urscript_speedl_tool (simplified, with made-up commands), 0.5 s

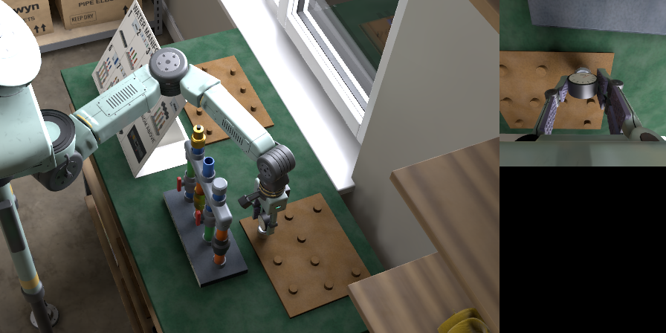R 176 1614 1062, 0 100 0, -43 0 90, 46. Base. Camera 2431, 7 79 61, 100 -8 0

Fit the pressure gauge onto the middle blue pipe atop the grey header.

speedl(in_tool([0.015, 0.009, -0.205, 0.01, 0.03, 0.02]), a=5)
rq_move(176)
set_base([0.000, 0.000, 0.000])
